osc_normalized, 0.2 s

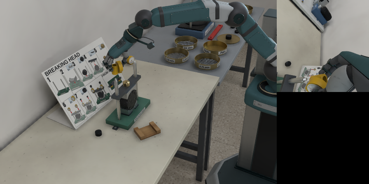R 472 -561 302, -17 -29 -94, 87 -49 0, 36, tips 15 21 124, 21 72 125, 4 72 125. Base. Camera 1469 223 1013, -69 -47 -56, -53 84 -5

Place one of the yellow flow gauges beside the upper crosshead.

[0.024, 0.011, -0.051, 0.007, 0.001, 0.007, 0.56, 0.000, 0.000, 0.000, 0.000, 0.000, 0.000, 0.000, 0.000, 0.000, 0.000, 0.000, 0.000]
